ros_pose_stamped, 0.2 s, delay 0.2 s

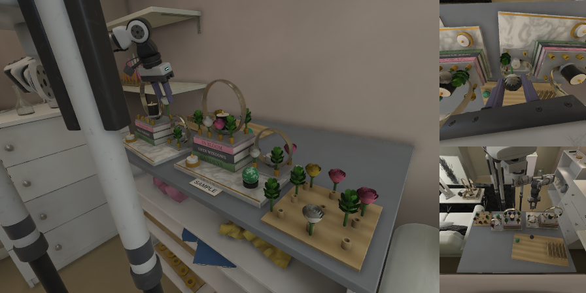R 573 -9 215, 24 -8 -97, 29 96 0, 35. Base. Camera -133 -405 351, 88 26 -39, 25 -96 -7
pose: {position: {x: 0.5729, y: -0.0091, z: 0.2154}, orientation: {x: 0.147, y: 0.981, z: -0.020, w: 0.127}}
gripper: {position: 0.0349}
base: {forward: 0.0000, left: 0.0000, turn_left: 0.000}

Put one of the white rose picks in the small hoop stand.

pose: {position: {x: 0.5971, y: 0.0428, z: 0.1384}, orientation: {x: 0.151, y: 0.980, z: -0.015, w: 0.127}}
gripper: {position: 0.0329}
base: {forward: 0.0001, left: 0.0001, turn_left: 0.000}
